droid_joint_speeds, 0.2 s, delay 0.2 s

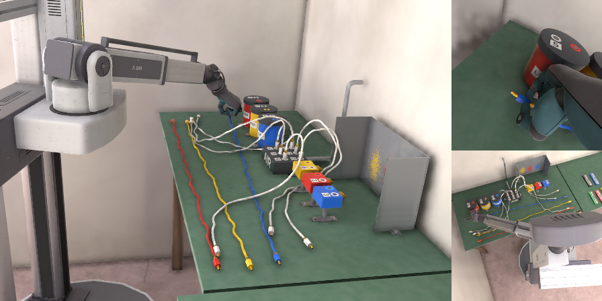R joints -68 77 245 -26 -49 73, 392 745 831, -12 24 -96, 97 22 -7, 0, tips 18 36 104, 19 58 104, 7 33 74, -8 29 67, -17 31 59. Torso joints 696. Base. Camera 611 -1306 1518, -10 92 -38, 99 13 5

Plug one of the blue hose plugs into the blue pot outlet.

[-0.05, 0.20, -0.080, -0.36, 0.12, -0.33, 1.00, 0.000, 0.014, -0.010, 0.002, -0.018, -0.006, 0.000, 0.000, -0.010, 0.000, 0.000, 0.000, 0.000, 0.000, 0.000, 0.000, 0.000, 0.000, 0.00]
